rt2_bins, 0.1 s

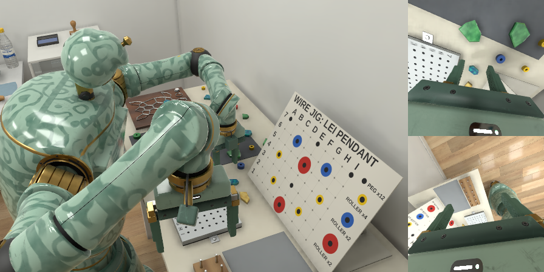R 419 -400 314, 0 0 -100, -97 -26 -1, 110. L 469 119 56, 0 0 -100, 86 50 0, 51. Base. Camera 473 -843 812, -6 83 -56, 100 3 -5

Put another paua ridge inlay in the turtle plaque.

0 128 128 128 128 128 128 0 130 123 125 128 128 128 137 128 128 128
